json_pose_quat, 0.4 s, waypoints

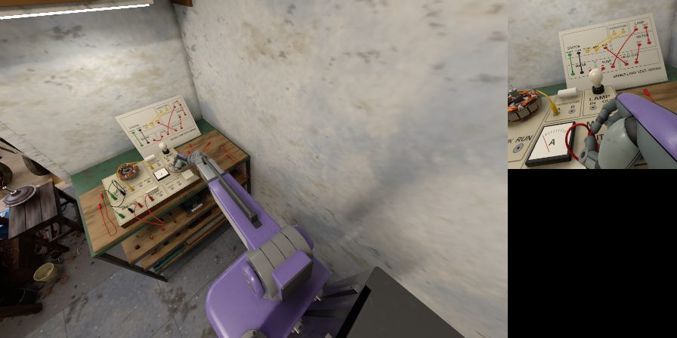R 801 34 931, 26 70 -67, 94 -35 0, 0, tips 19 36 105, 20 55 103, 7 32 72, -8 29 65, -17 31 57. Base. Head -42 50. Camera 13 119 1673, 48 -43 -76, -67 -74 0
{"arm": {"position": [0.801, 0.034, 0.931], "rotation": [0.232, -0.749, -0.522, -0.336], "gripper": 0.000, "thumb": [0.019, 0.036, 0.105], "index": [0.020, 0.055, 0.103], "middle": [0.007, 0.032, 0.072], "ring": [-0.008, 0.029, 0.065], "little": [-0.017, 0.031, 0.057]}, "base": [0.000, 0.000, 0.000], "head": [-0.734, 0.866]}

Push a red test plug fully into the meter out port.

{"arm": {"position": [0.801, 0.034, 0.925], "rotation": [0.231, -0.749, -0.522, -0.336], "thumb": [0.019, 0.055, 0.091], "index": [0.023, 0.040, 0.092], "middle": [0.007, 0.032, 0.070], "ring": [-0.008, 0.029, 0.062], "little": [-0.016, 0.031, 0.057]}}
